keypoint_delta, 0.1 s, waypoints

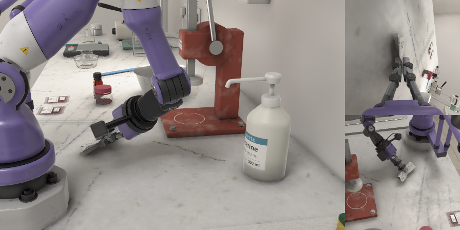R -140 329 726, -65 60 47, -49 -80 35, 2. Camera 355, 0 36 93, 100 0 0

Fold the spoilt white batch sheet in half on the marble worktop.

R499500501511515492494489504
